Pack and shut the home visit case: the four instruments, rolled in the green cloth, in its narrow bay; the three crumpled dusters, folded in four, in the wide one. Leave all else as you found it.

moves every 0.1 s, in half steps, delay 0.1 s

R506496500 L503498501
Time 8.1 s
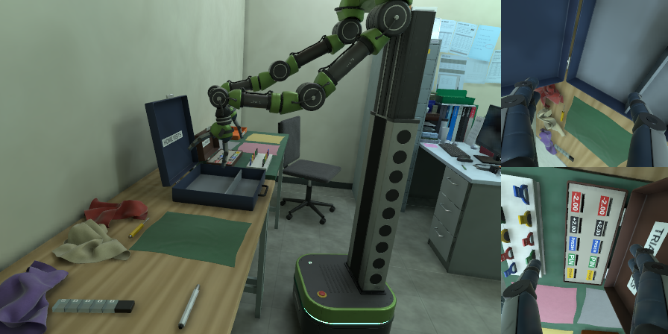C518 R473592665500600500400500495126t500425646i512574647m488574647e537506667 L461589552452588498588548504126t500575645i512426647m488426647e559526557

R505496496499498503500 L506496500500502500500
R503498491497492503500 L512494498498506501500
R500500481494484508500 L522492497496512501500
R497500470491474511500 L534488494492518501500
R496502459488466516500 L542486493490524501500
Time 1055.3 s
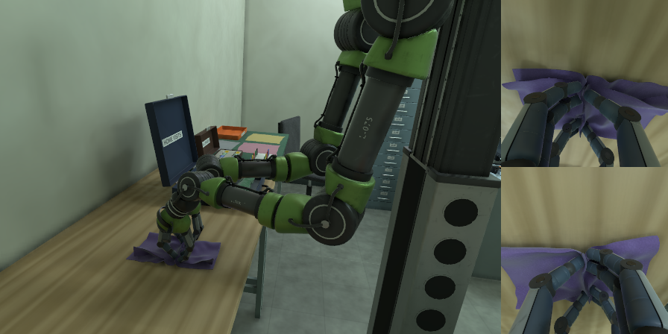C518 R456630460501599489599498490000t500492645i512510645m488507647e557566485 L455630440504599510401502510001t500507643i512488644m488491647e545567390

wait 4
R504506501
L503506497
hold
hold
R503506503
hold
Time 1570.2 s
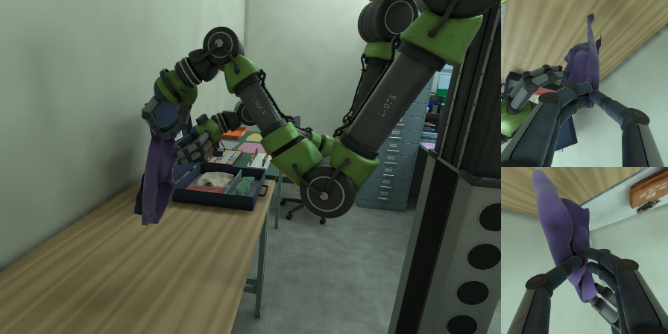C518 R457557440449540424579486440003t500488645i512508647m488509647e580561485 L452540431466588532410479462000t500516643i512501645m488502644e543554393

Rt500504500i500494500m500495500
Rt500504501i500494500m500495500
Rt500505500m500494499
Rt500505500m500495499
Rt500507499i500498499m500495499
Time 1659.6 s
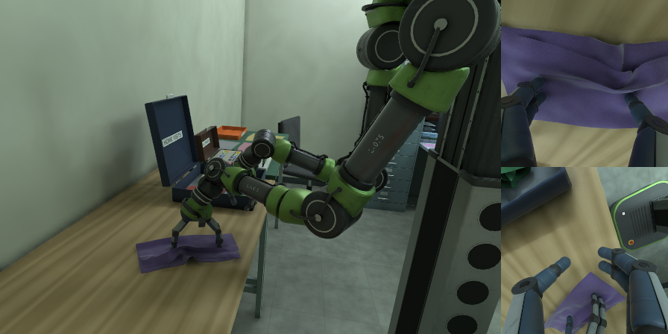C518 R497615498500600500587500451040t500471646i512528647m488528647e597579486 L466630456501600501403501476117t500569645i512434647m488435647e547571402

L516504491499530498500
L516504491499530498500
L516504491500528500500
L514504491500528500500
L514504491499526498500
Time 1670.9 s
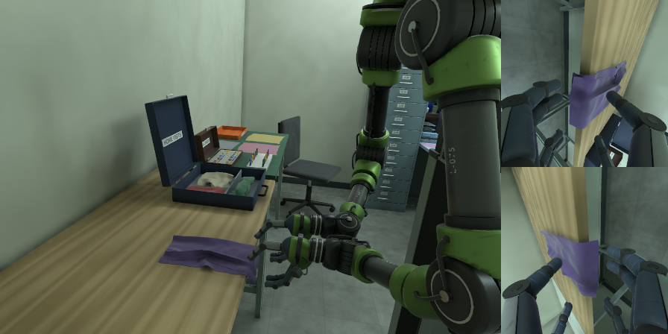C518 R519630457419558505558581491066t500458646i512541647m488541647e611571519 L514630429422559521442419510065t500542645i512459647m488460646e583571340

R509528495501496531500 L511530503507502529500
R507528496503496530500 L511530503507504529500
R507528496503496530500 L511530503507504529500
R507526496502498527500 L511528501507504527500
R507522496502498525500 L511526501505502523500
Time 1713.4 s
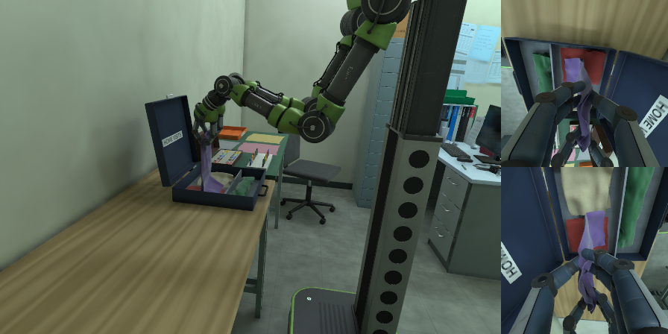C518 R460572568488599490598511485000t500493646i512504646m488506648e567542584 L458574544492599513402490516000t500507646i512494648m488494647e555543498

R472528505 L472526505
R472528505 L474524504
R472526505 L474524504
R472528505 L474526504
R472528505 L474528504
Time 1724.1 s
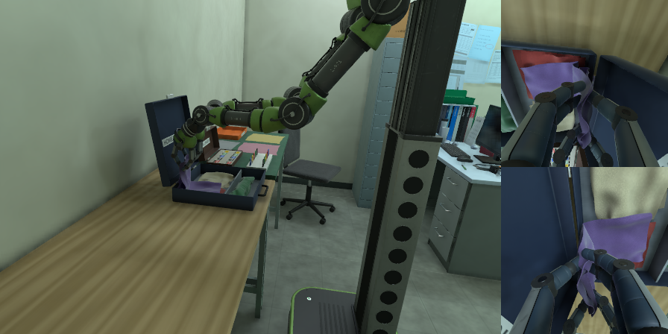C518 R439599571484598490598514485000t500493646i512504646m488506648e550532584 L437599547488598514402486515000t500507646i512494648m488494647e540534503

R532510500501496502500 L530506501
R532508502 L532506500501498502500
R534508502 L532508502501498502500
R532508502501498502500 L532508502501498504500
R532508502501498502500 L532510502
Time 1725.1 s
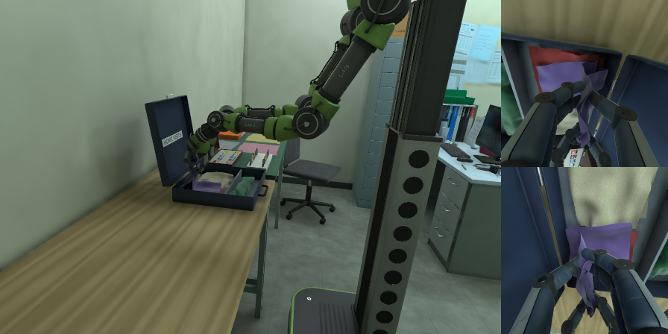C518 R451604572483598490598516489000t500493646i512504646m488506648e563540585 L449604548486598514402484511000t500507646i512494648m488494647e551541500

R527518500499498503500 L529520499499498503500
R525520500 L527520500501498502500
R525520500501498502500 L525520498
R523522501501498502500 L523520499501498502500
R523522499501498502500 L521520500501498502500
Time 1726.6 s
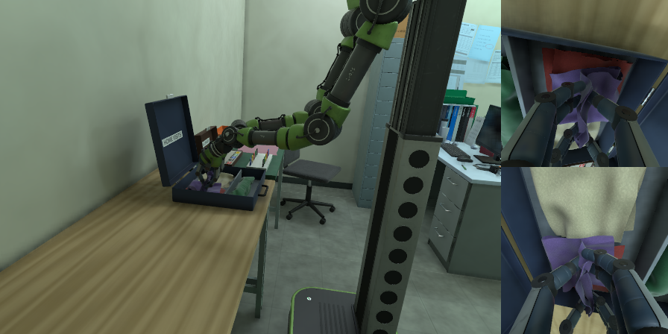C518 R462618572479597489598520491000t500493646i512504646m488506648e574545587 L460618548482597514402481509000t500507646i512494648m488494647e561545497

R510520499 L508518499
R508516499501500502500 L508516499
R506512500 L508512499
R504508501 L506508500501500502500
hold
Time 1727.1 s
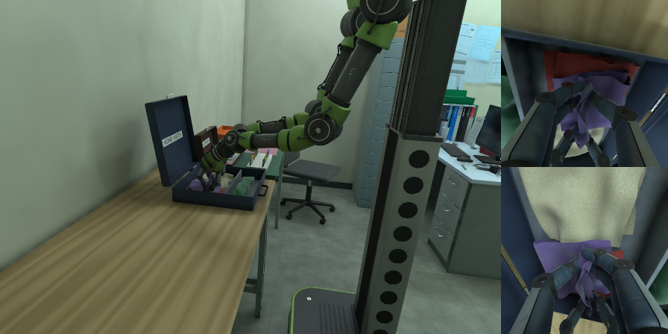C518 R463621572479597489597520491000t500493646i512504646m488506648e575545587 L461621548481597513402480509000t500507646i512494648m488494647e561545498

hold
R502498499
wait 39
R502500499 L502500499
R502502499 L504502499
R504504499 L504504499
R504506501 L506506498
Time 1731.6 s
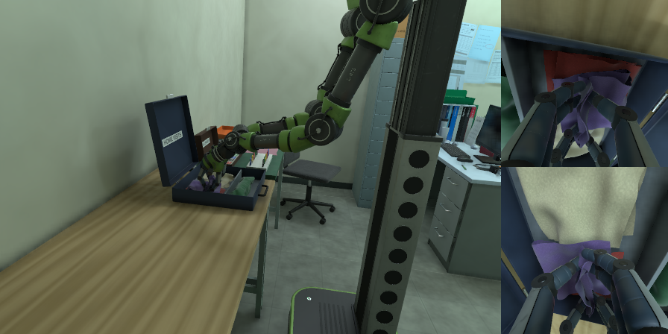C518 R464622572479597490597521491000t500493646i512504646m488506648e575545587 L461622548480597514403479508000t500507646i512494648m488494647e561545497

R506506500 L506506498
hold
R504502499 L504502499
hold
hold
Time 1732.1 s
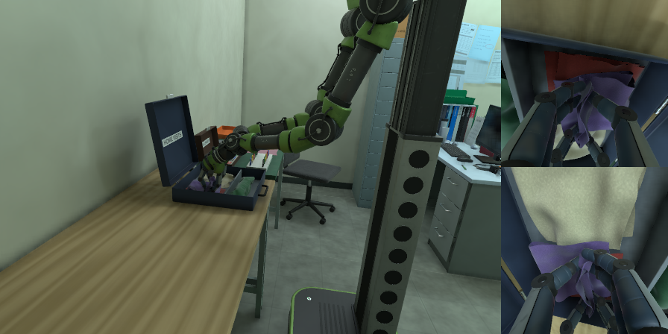C518 R464623572479597489597521491000t500493646i512504646m488506648e575545587 L462623548480597514403479509000t500507646i512494648m488494647e561545497

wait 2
Rt500516492i500490495
Rt500509495i500496497m500492495 Lt500492495i500508495m500505496
Rt500493499i500510500m500507498 Lt500507499i500493498m500491499
Rt500481500i500521500m500519498 Lt500519500i500481499m500481500
Rt500478501i500523501m500522499 Lt500522500i500479499m500479500
Ri500517501m500518500 Lt500517501
Rt500492500i500508500m500508500 Lt500508500i500492500m500492500
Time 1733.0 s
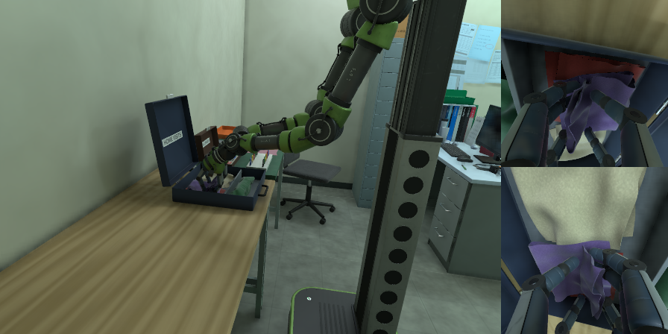C518 R464623572479597490597521491029t500476646i512523646m488522646e575545587 L462623548480597514403479509029t500524645i512478646m488477646e562545497

Rt500498500i500502500 Lt500502500m500498500
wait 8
R504498501 L504498501
R506498500 L506496500
R510496499 L510496499
R512494498 L512494498
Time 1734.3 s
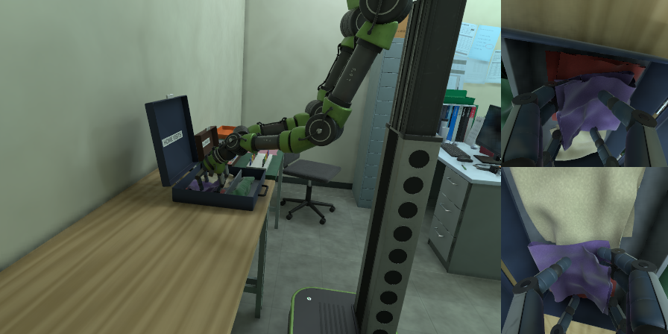C518 R465623572479597490597521491038t500472646i512527647m488527646e576546587 L463623548480597514403479509038t500528645i512473647m488473646e562546497

R514492498 L514494498
R514492498 L514492498
R516492497 L514492498
R516490497 L514490498
R516486497 L514486498
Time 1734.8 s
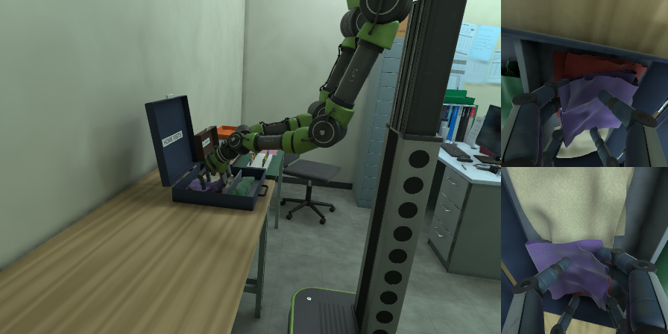C518 R467622572478597490597521491038t500472646i512527647m488527646e578546587 L465622548480597514403479508038t500528645i512473647m488473646e564546496

R516482497 L516482497
R516480497 L516480497
R516478497 L518480496
R516478497 L516478497
R516478497 L516478497
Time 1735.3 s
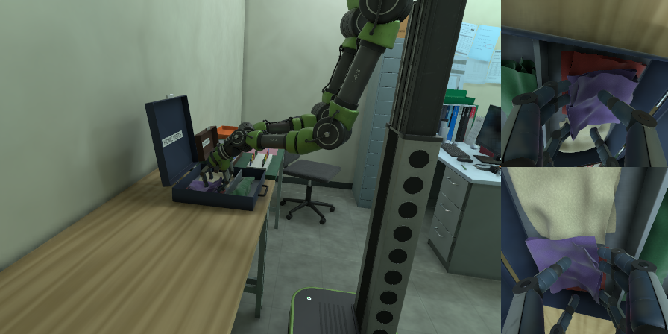C518 R470618571478597490597521491038t500472646i512527647m488527646e582548587 L468618547480597514403479509038t500528645i512473647m488473646e567547494

R516476499 L515476495
R516474499 L515474495499500498500
R516468503499502498500 L513468494
R515462508 L512462490501500496500
R512456513501504496500 L508456485501500496500
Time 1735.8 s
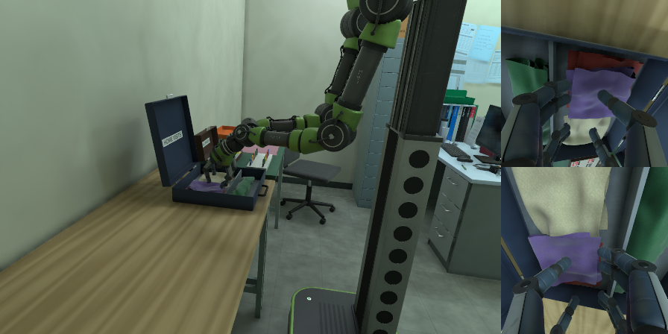C518 R473614571479597490597520491038t500472646i512527647m488527646e586549588 L470613546481597513402480508038t500528645i512473647m488473646e571548493

R511452515501504496500 L505452484500500494500
R511452515500506494500 L505452484
R514452517498506494500 L505452484498500494500
R514452517498506494500 L505452484498500494500
R513452515500506494500 L505452484
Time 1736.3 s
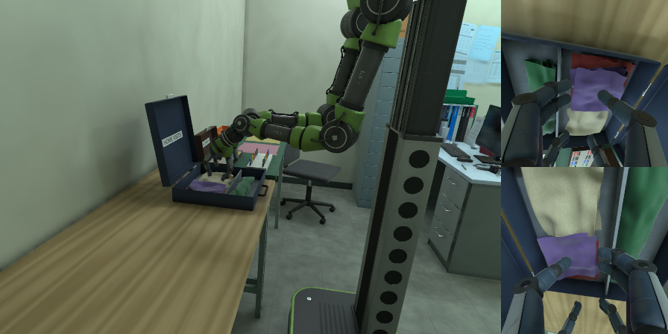C518 R475604574482598490598517487038t500472646i512527647m488527646e588549588 L471604543485598513402483508038t500528645i512473647m488473646e572549491

R510458512 L506460486501500496500
R509468510501504496500 L505468490501500496500
R506480506 L504480492
hold
hold
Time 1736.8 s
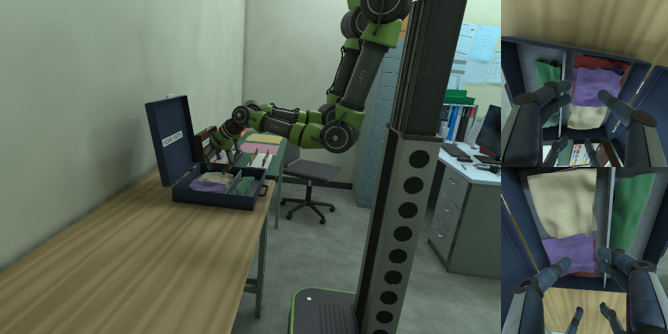C518 R477598577484598490598514485038t500472646i512527647m488527646e589549589 L472597541487598513401486508038t500528645i512473647m488473646e572549490

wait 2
R499490498t500503499i500498500m500499500 L505498494
R497480499t500508498i500495499m500495499 L507496487498498501500
R493460498t500503499i500498500m500498500 L513494475498496501500
R489444497502502499500t500507498i500494499m500494499 L515490462498494501500
R484426495t500497501i500501500m500501500 L522488449498494501500
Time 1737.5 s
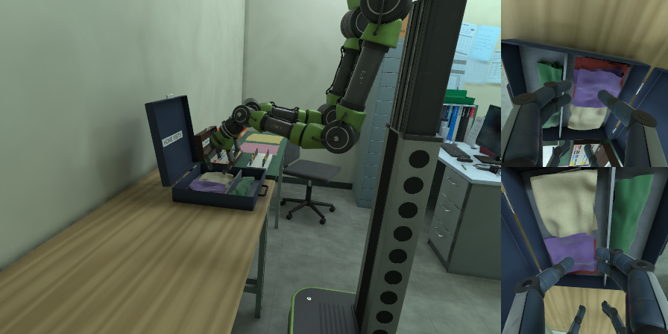C518 R476594577484598490598514485030t500477644i512524646m488524646e587549588 L473597538487598512401486507038t500528645i512473647m488473646e574549489

R479414494504504499500 L525486440498494501500
R479408494i500503501m500502501 L528488435498492501500
R477404495504504499500 L528486435498492501500
R477404495504502499500 L528486435497492499500
R477404495504502499500 L529486434496492499500
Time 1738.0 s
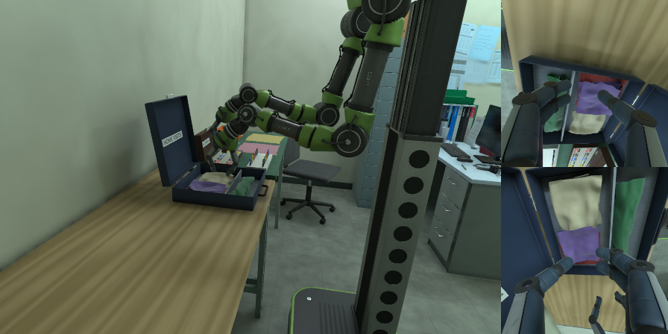C518 R472579576485599492598514483034t500474645i512525647m488525646e581547587 L477595528486598511401486503038t500528645i512473647m488473646e580550485

R474406498504502499500 L528486435496492499500
R470408499504504499500 L529488438496490501500
R462410499506502498500 L527490441498490501500
R454414500506502498500 L527490445498490501500
R448416502 L527492447497490499500
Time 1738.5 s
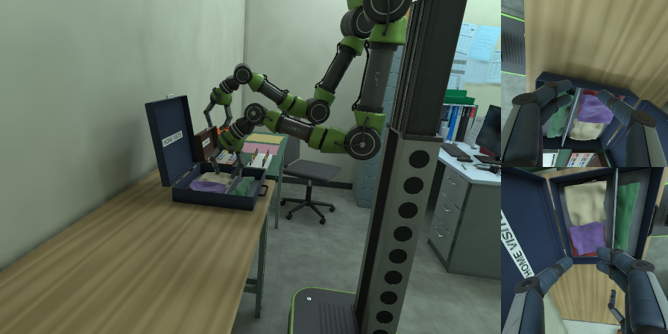C518 R466560575485599496597514481034t500474645i512525647m488525647e569543585 L482592515486599508401486497038t500528645i512473647m488473646e588551482

R445418505503500497500 L526492450496490499500
R445420505503500497500 L526494450496490499500
R445420505505500496500 L526492450496490499500
R445420505 L528492449497490499500
R445420505505502496500 L528492449498492501500
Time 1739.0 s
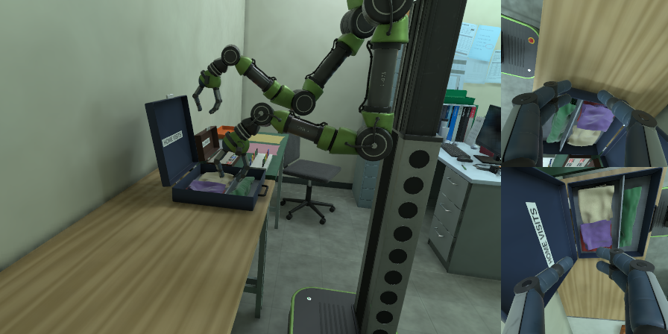C518 R455544576488599498598512482034t500474645i512525647m488525647e553534583 L487591504486599505401486491038t500528645i512473647m488473646e595551480

R443424506 L527494452498492501500
R437430505503500497500 L524494457498492501500
R431442507503500497500 L521496462498492501500
R423454510501500496500 L521496466497492499500
R418468511500500494500 L518498471498494501500
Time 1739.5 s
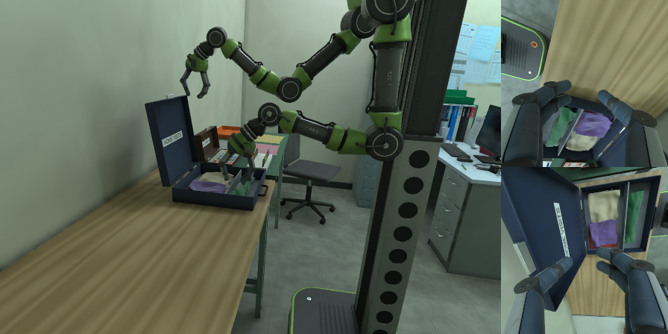C518 R442530577490600501598510481034t500474645i512525647m488525647e538521582 L492590494485599504402486485038t500528645i512473647m488473646e601550479

R416478512498500494500 L518498477498494501500
R420486513498500494500 L514498483500496500500
R428492512498500494500 L512498486500496500500
R440498511498500494500 L509498489
R451502509498498494500
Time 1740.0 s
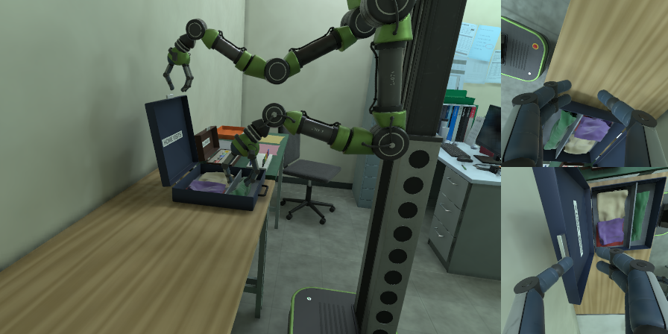C518 R425525579496600501598504481034t500474645i512525647m488525647e525503583 L494590490485599502403486481038t500528645i512473647m488473646e605549479

R460504506499498496500 L505498496
R466504506499498496500 L503498497
R477504505
R487502504
R494502502500500500500 L504500499
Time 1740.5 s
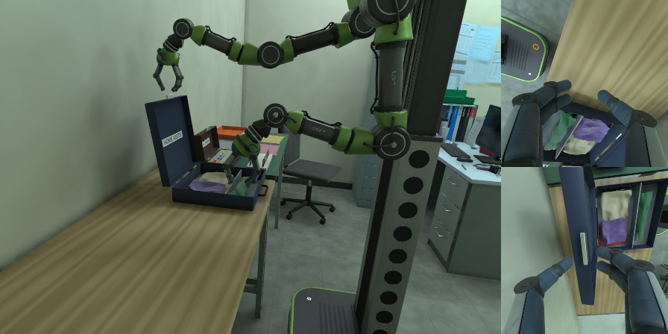C518 R416526581500600500598500482034t500474645i512525647m488525647e518489584 L495590488485599502403486481038t500528645i512473647m488473646e606549479

R501500502
hold
L503498501
hold
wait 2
Rt500504500i500495500m500496500
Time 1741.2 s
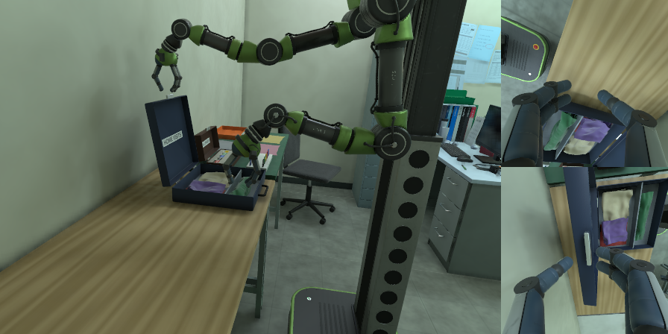C518 R415527581500600500598500482034t500474645i512525647m488525647e517487584 L495590488485599502403486481038t500528645i512473647m488473646e606549479

R504500501m500495500
R505504503t500502500i500498500m500499500
R505508503499500498500t500507498i500494498m500494498
R505512503t500502500i500498500m500499500
R507512502499500496500t500505499i500495499m500495499
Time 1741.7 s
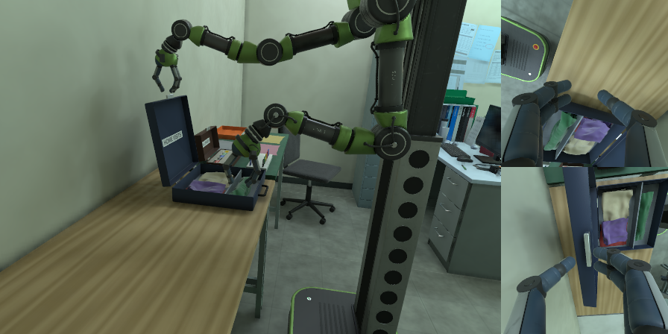C518 R415528581501600500598499482023t500479645i512520646m488520646e518488584 L495590488485599502403486481038t500528645i512473647m488473646e606549479

R508512504t500509497i500492498m500492498
R508512504499500496500t500498501i500501501m500501501
R508514504i500503501m500503501
R507514502499500496500
R507512502t500497501
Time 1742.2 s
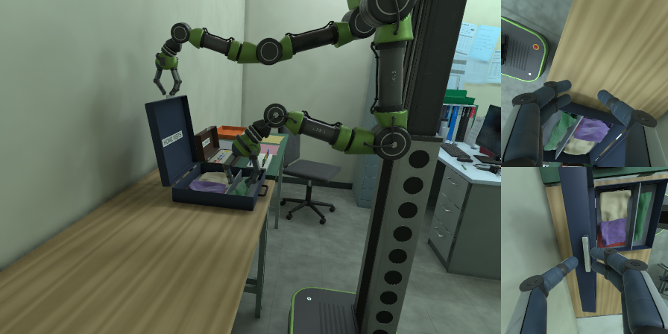C518 R416531581503600499598497482021t500480645i512518647m488518646e517487584 L495590488485599502403486481038t500528645i512473647m488473646e606549479

R507510502501500496500
R507510502
hold
hold
R505500503
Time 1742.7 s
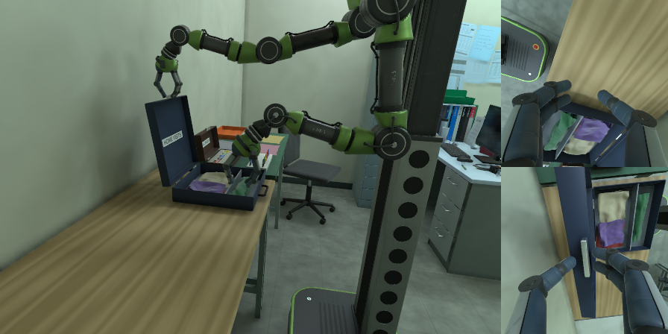C518 R416533582505600500598495482024t500479646i512520647m488520647e517486584 L495590488485599502403486481038t500528645i512473647m488473646e606549479

hold
hold
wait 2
R504498501499500498500t500502500i500498500m500498500
R504498501499500496500t500505500i500495500m500495500
R504498501498500494500t500505500
